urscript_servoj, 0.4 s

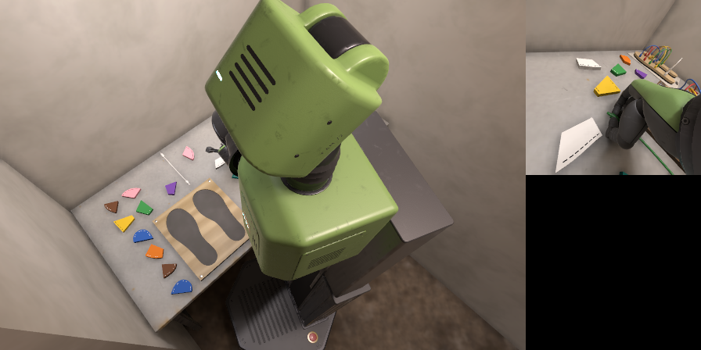R joints -39 33 73 -60 150, 18 -527 -6, 9 -11 -99, -67 -75 3, 0, tips 18 35 105, 19 56 107, 6 44 68, -10 41 59. Torso joints 916. Base. Camera 181 179 1105, -18 -46 -87, -93 35 1
servoj([-0.6804, 0.5839, 1.2704, -1.0385, 2.6151])
rq_move(255)
set_thumb([0.018, 0.035, 0.105])
set_index([0.019, 0.056, 0.107])
set_middle([0.006, 0.044, 0.068])
set_ring([-0.010, 0.041, 0.059])
set_torso([0.916])
set_base([0.000, 0.000, 0.0000])

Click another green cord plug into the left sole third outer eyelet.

servoj([-0.6959, 0.5934, 1.2944, -1.0493, 2.6253])
set_thumb([0.018, 0.037, 0.104])
set_index([0.020, 0.052, 0.106])
set_middle([0.006, 0.044, 0.065])
set_ring([-0.010, 0.041, 0.058])
set_base([0.000, 0.000, 0.0005])
